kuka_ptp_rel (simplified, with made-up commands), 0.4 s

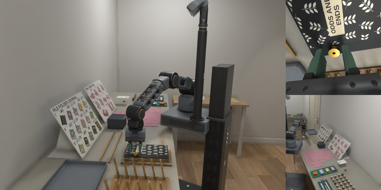R joints -86 67 49 0 64 149, 104 617 70, 0 0 -100, -89 -45 0, 36. Torso joints 576. Base. Camera -454 1479 581, 50 -84 -22, -86 -52 1

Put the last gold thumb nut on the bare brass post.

PTP_REL {A1 5.01, A2 -14.60, A3 25.73, A4 0.32, A5 -11.01, A6 -20.18}
